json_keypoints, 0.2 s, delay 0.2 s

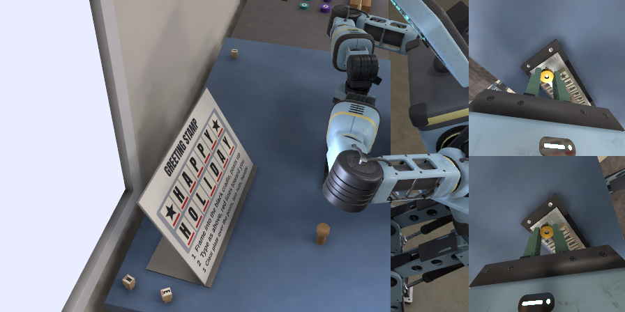R 329 -55 64, 0 1 -100, -90 44 0, 23. L 331 129 63, -1 0 -100, 65 -76 0, 23. Base. Camera 441 1144 1033, 14 -71 -69, -98 -21 2
{"right": {"points": [329.3, -56.1, 183.9, 348.9, -64.4, 63.8, 309.8, -45.4, 64.0]}, "left": {"points": [331.8, 129.5, 183.4, 345.2, 113.0, 63.3, 316.8, 145.8, 63.5]}, "base": [0.0, 0.0, 0.000]}

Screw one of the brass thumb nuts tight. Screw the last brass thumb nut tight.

{"right": {"points": [330.0, -56.2, 183.9, 332.5, -71.6, 63.8, 326.8, -38.7, 64.1]}, "left": {"points": [331.7, 129.3, 183.4, 327.8, 112.4, 63.5, 335.5, 144.8, 63.3]}, "base": [0.1, -0.2, 0.000]}
